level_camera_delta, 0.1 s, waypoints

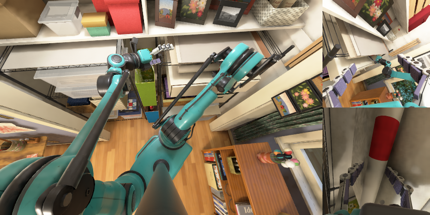R 440 745 664, -8 60 80, 6 80 -59, 76. L 22 434 473, 79 29 54, 47 -86 -22, 116. Camera 974, 0 92 39, 100 0 0

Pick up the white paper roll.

R499503506496500499501 L501500501
